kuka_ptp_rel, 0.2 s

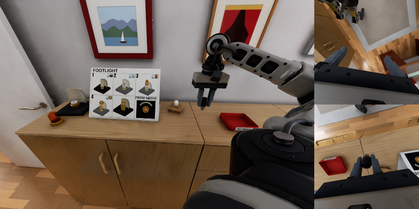R joints 76 110 -52 116 -74 109 -121, 236 -477 183, 0 0 -100, 74 67 0, 26. L joints 21 140 17 97 -31 115 -161, 226 334 409, 0 0 -100, 0 100 0, 110. Torso joints 418. Base. Head -46 30. Camera 102 -65 401, 60 -62 -50, -72 -70 0

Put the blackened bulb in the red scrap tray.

R: PTP_REL {A1 -0.12, A2 -0.36, A3 0.14, A4 -0.13, A5 -0.08, A6 0.09, A7 0.22}
R: GRIP(21.1)
L: PTP_REL {A1 -0.10, A2 0.02, A3 0.02, A4 -0.04, A5 -0.01, A6 -0.03, A7 -0.02}
SET_base({forward -24.1, left 1.3, turn_left -3.50})
